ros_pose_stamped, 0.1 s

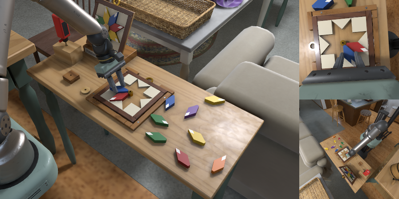R 515 36 40, 0 -36 -93, -100 0 0, 33. Base. Camera -35 -566 809, 54 44 -72, 63 -78 0
pose: {position: {x: 0.5153, y: 0.0363, z: 0.0403}, orientation: {x: 0.696, y: -0.693, z: 0.132, w: 0.131}}
gripper: {position: 0.0332}
base: {forward: 0.0000, left: 0.0000, turn_left: 0.000}

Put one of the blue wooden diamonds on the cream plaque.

pose: {position: {x: 0.5151, y: 0.0380, z: 0.0353}, orientation: {x: 0.696, y: -0.693, z: 0.132, w: 0.130}}
gripper: {position: 0.0238}
